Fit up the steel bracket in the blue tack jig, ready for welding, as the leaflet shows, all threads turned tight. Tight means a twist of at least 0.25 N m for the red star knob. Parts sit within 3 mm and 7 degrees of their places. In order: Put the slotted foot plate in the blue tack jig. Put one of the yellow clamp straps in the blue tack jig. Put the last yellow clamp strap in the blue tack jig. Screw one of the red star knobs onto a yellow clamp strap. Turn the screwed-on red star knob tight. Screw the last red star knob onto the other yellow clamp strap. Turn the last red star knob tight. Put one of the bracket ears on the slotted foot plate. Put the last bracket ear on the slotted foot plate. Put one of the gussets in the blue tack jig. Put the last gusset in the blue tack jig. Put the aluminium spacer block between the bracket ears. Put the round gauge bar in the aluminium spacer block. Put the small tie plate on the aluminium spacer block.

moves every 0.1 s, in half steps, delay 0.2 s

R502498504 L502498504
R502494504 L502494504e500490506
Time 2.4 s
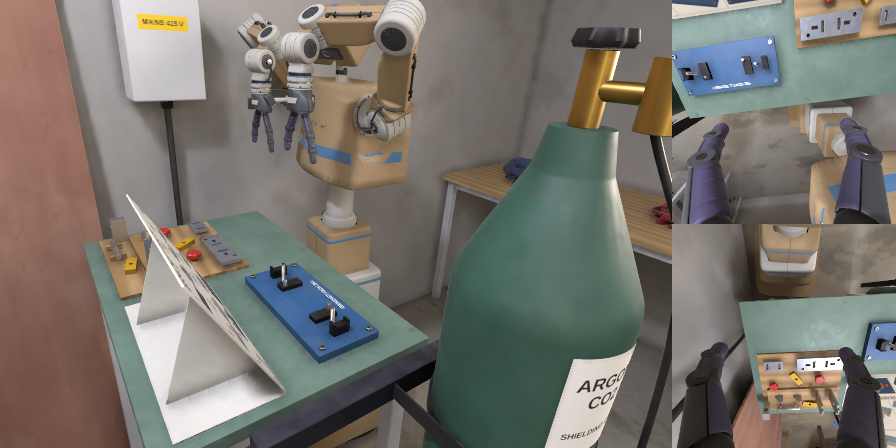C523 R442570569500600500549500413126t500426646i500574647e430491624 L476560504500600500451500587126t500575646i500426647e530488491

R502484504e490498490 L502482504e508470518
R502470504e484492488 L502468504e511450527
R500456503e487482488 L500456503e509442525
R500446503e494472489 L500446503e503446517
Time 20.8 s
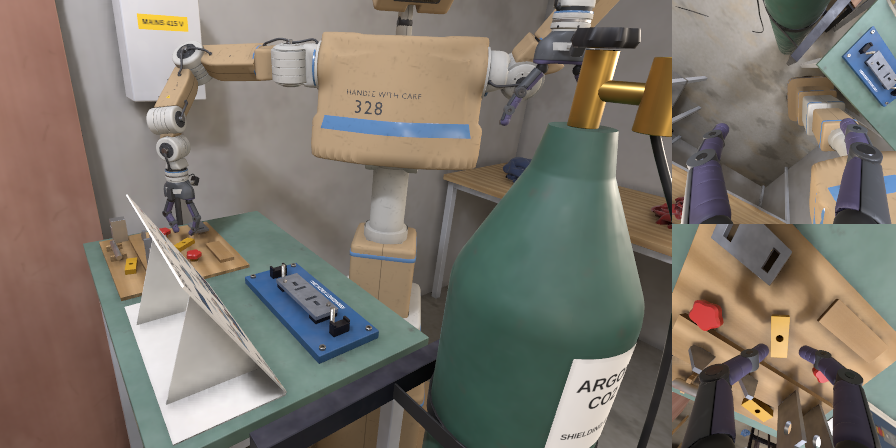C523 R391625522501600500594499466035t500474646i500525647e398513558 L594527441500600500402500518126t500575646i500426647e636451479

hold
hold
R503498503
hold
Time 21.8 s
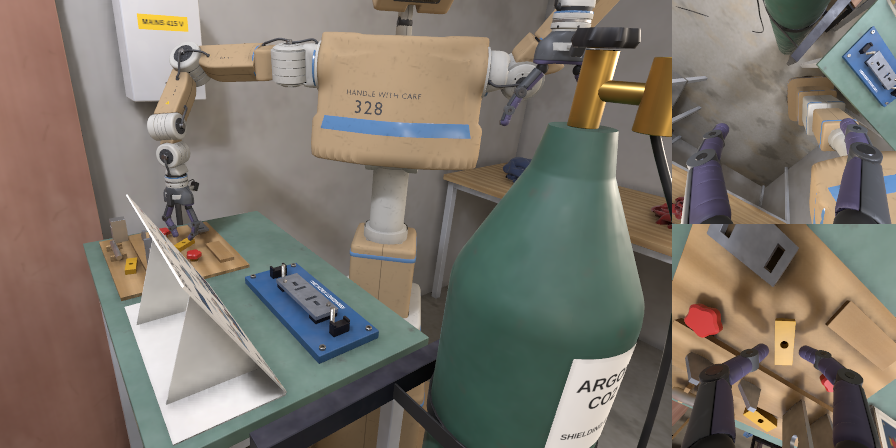C523 R390628523500600500594500465035t500474646i500525647e398514556 L594527441500600500402500518126t500575646i500426647e636451479

hold
hold
R500508500
R497520500
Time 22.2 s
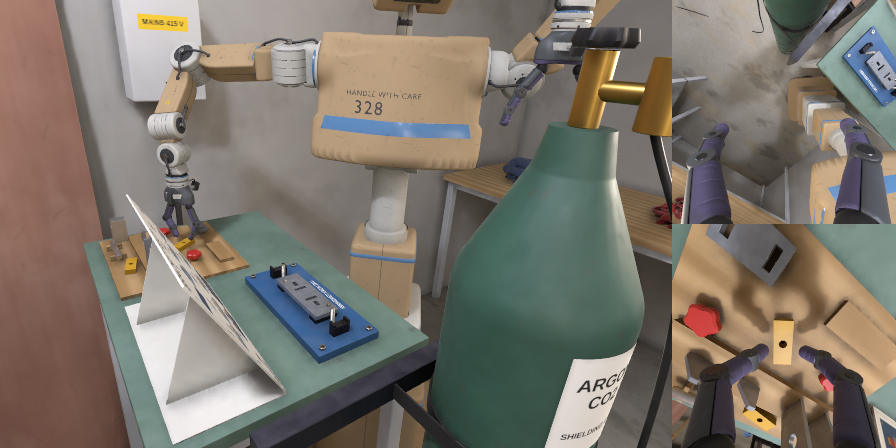C523 R391628522500600500594500465035t500474646i500525647e398514556 L594527441500600500402500518126t500575646i500426647e636451479

R499524501
R500522500500498500500t500506500i500495500
R501514501
Rt500506500i500495500
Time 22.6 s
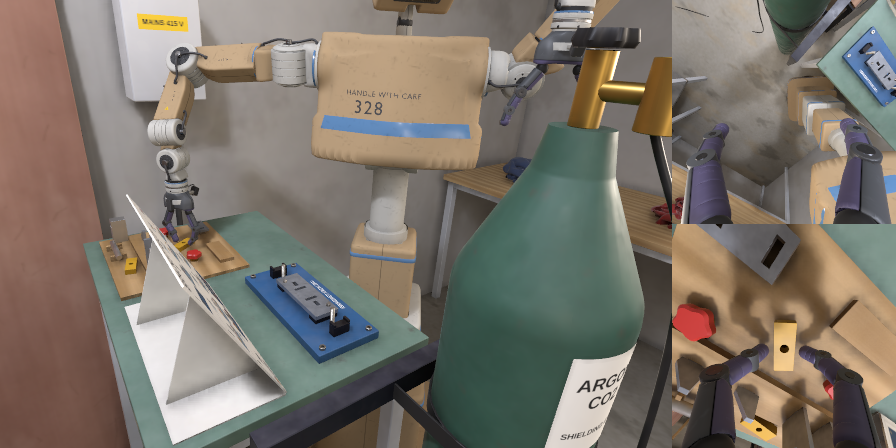C523 R390632522500600500594500465034t500474646i500525647e397515552 L594527441500600500402500518126t500575646i500426647e636451479

R503498500t500506500i500495500
R503498500t500506500i500495500
R501500501t500511495i500484494e495498490
Rt500521490i500469485e495498490
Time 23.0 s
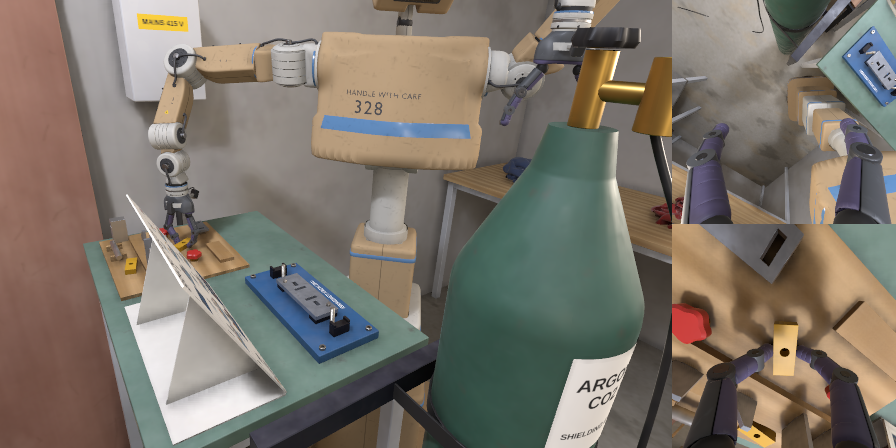C523 R390634522500600500594500466023t500481647i500521647e396516550 L594527441500600500402500518126t500575646i500426647e636451480

Rt500529484i500458474
R501496501t500528485i500459476
R503484500i500459475
R506470500t500528485
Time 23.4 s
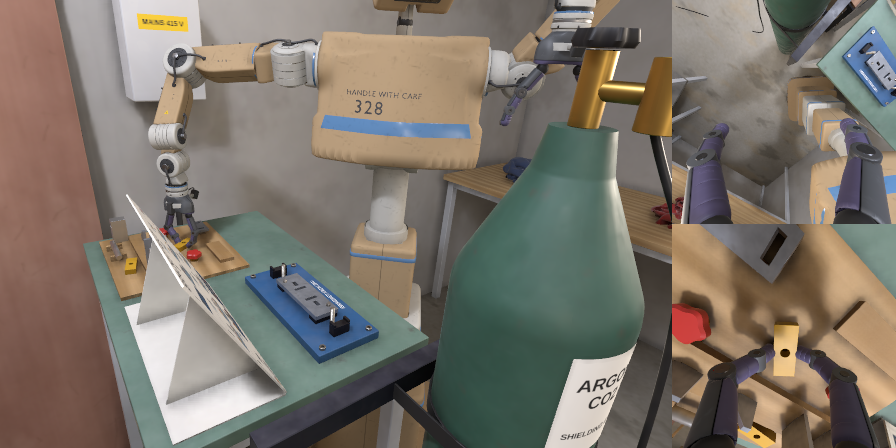C523 R390634522500600500594500466019t500483646i500519646e396515548 L594527441500600500402500518126t500575646i500426647e636451479

R517452491500498500500e504482525
R533440476500492500500e503482523
R557452457500486500500
R573470440500482500500
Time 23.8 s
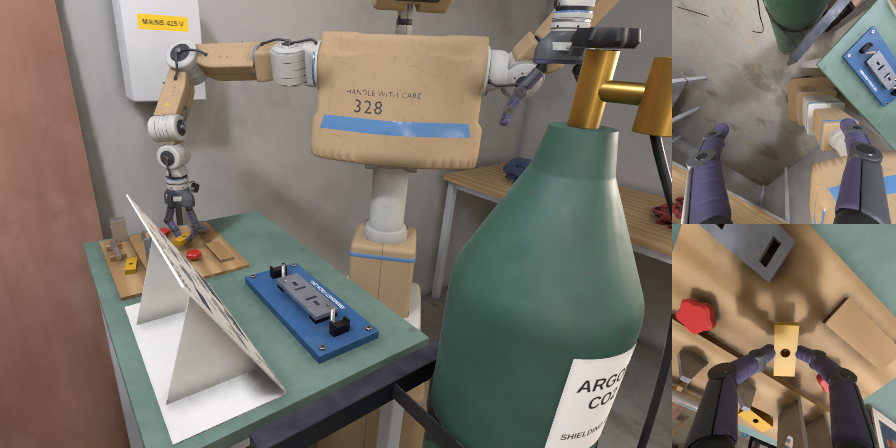C523 R392627520500600500594500467019t500483645i500519646e397513553 L594527442500600500402500518126t500575646i500426647e636451479

R583482430500480500500
R586488430500478500500
R586490432500478500500
R586488432500480500500
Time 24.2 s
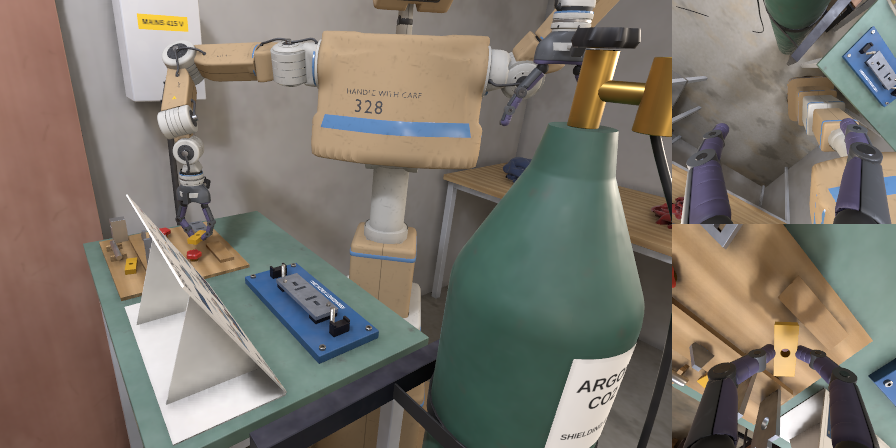C523 R408622507500600500598500480019t500483645i500519646e396513547 L594527441500600500402500518126t500575646i500426647e636451479

R587486431500480500500
R586488432500478500500
R587488431499478499500
R586488432501480499500
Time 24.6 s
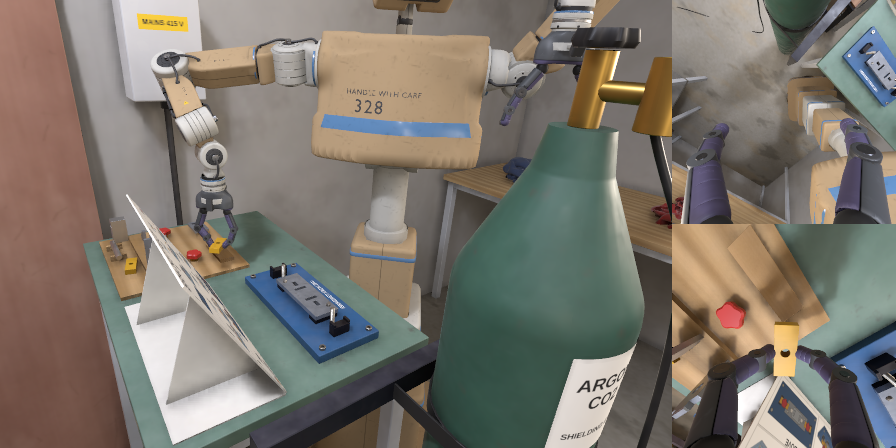C523 R426620492500600500600500496019t500483645i500519646e395519528 L594527441500600500402500518126t500575646i500426647e636451479

R584488434501480499500
R586488432500478500500e552504390
R587488431500478500500
R584488431499478501500
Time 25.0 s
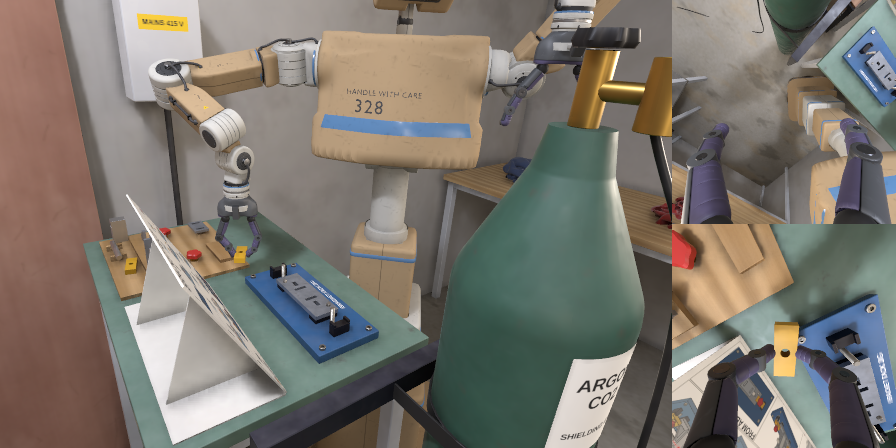C523 R444618477500600500599500512019t500483645i500519646e402523504 L594527441500600500402500518126t500575646i500426647e637451479

R584488434499480499500
R584488434499480499500e581484420
R583488432500478500500e588480424
R583486432499478501500e586486438
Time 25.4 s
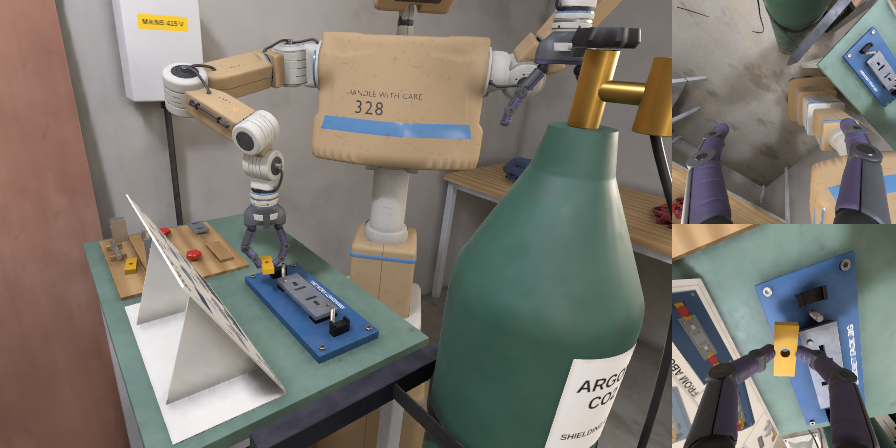C523 R462616462500600500596500528019t500483645i500519646e417524483 L594527441500600500402500518126t500575646i500426647e636451480

R586486432499480499500e592494446
R582488434499480499500e591494456
R582488434499478499500e596494462
R582490434497478500500e605494467
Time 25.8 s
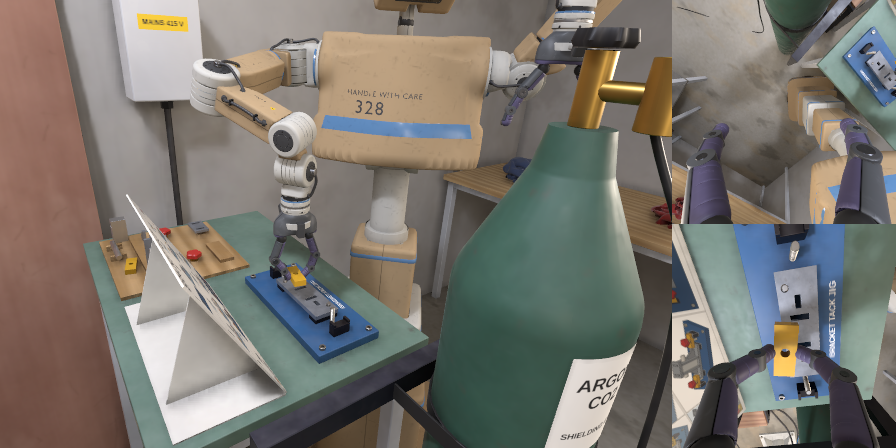C523 R480615447500600501591500542019t500483645i500519646e436521469 L594527441500600500402500518126t500575646i500426647e637451480

R570500443497482500500
R558512453499486499500
R532520475499492499500
R510522493
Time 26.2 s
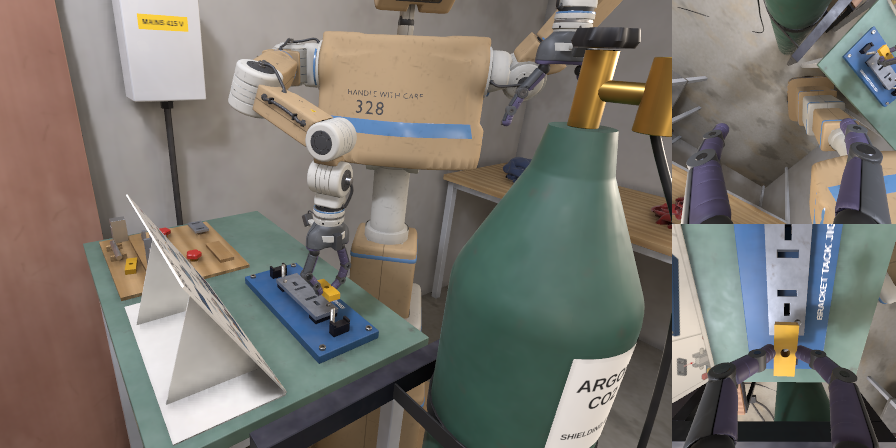C523 R497614433500600501583500555019t500483645i500519646e457520463 L594527441500600500402500518126t500575646i500426647e637451480

R497512500
hold
hold
R499498504
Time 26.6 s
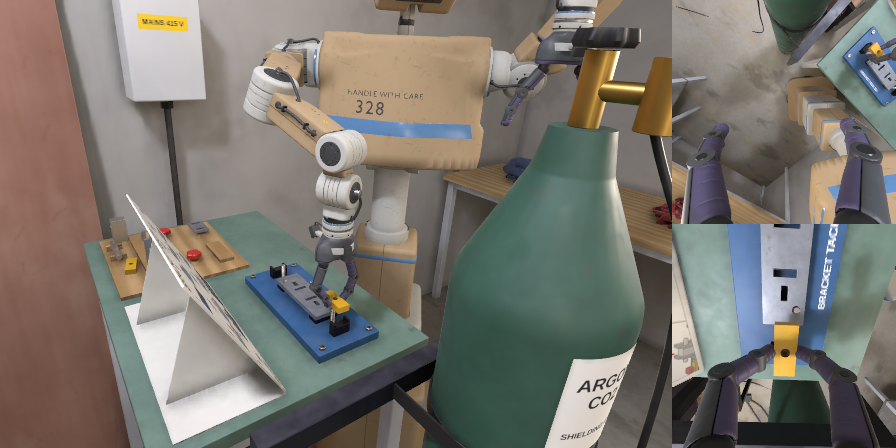C523 R500618431500600500582499557019t500483645i500519646e465523462 L594527441500600500402500518126t500575646i500426647e637451480

hold
R496498504
R493500504
R493504504501500501500
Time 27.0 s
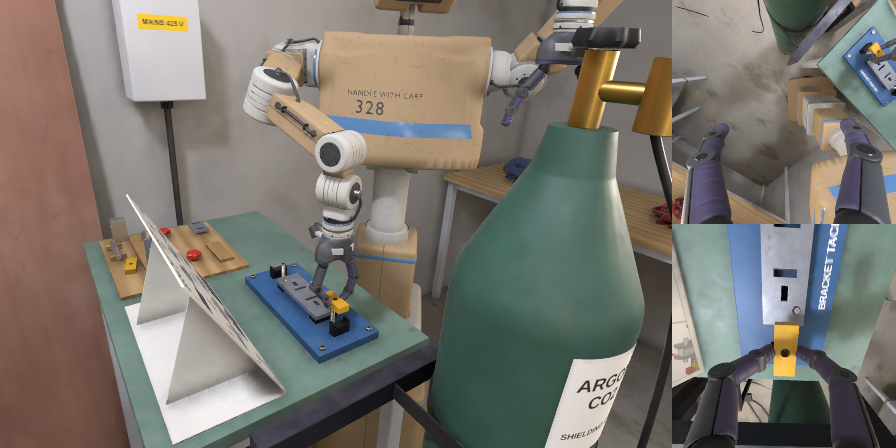C523 R500619431500600500582500557019t500483645i500519646e465523462 L594527441500600500402500518126t500575646i500426647e637451480

R496506504
R497508503
R500512503
R500516503
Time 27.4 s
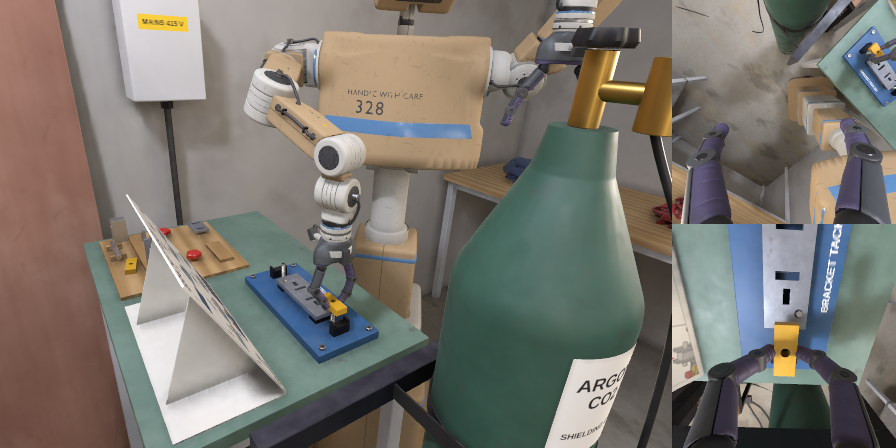C523 R499620431500600501582500557019t500483645i500519646e465524463 L594527441500600500402500518126t500575646i500426647e637451480

R497518503
R497516503
R497514503
R499506504
